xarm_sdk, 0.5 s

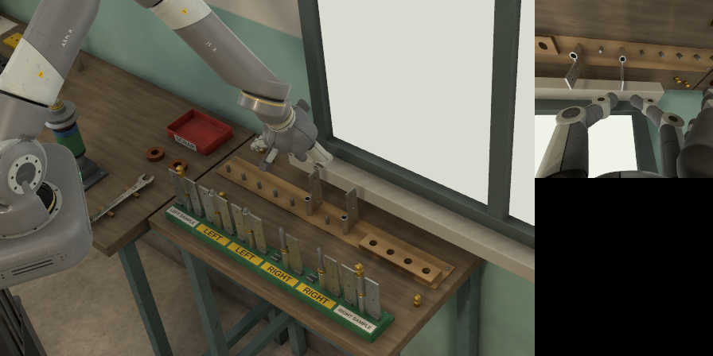R 625 165 156, 31 28 -91, -56 83 7, 20, tips 0 -22 176, 30 125 157, 0 21 178, -30 125 157. Camera 301 -1243 1365, 12 75 -65, 95 -28 -14
arm.set_servo_cartesian([624.7, 165.0, 155.6, 175.8, 24.2, -147.7])
arm.set_gripper_position(109)
arm.move_thumb(0.0, -22.3, 175.6)
arm.move_index(30.3, 124.5, 156.8)
arm.move_middle(0.0, 20.5, 177.6)
arm.move_ring(-30.3, 124.8, 156.9)

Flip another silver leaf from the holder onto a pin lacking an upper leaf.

arm.set_servo_cartesian([626.7, 164.7, 137.8, 175.9, 24.9, -149.1])
arm.set_gripper_position(110)
arm.move_thumb(0.0, -22.0, 175.9)
arm.move_index(30.3, 124.6, 156.7)
arm.move_middle(0.0, 20.6, 177.5)
arm.move_ring(-30.3, 124.7, 156.9)
